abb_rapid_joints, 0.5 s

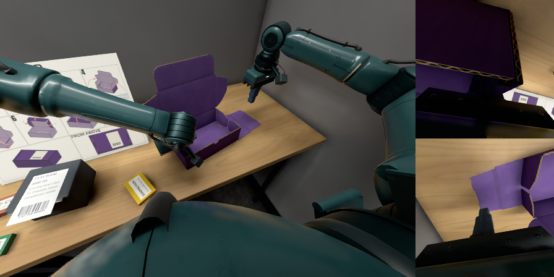R joints 91 57 -81 90 88 -93 16, 520 -325 101, 13 3 -99, -29 96 -1, 0. L joints 107 5 -116 110 -112 80 -53, 439 7 23, 55 17 -82, -30 95 -1, 15. Torso joints 322. Base. Head -16 48. Camera 104 -22 399, 65 -19 -74, -28 -96 0
T_ROB_R: MoveAbsJ [91.0,56.6,-80.8,89.9,87.9,-93.1,15.9], vmax, fine, tool0;
T_ROB_R: g_MoveTo 0.0;
T_ROB_L: MoveAbsJ [107.3,5.1,-115.8,110.4,-112.1,80.4,-53.0], vmax, fine, tool0;
T_ROB_L: g_MoveTo 15.4;
Set_torso [322.5];
Set_base [0.0,0.0,0.0];
Set_head [-16.4,47.6];

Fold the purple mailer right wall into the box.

T_ROB_R: MoveAbsJ [84.2,52.9,-84.8,77.0,85.6,-90.0,6.7], vmax, fine, tool0;
T_ROB_L: MoveAbsJ [106.3,4.0,-117.6,110.2,-114.3,80.6,-51.3], vmax, fine, tool0;
Set_torso [324.6];
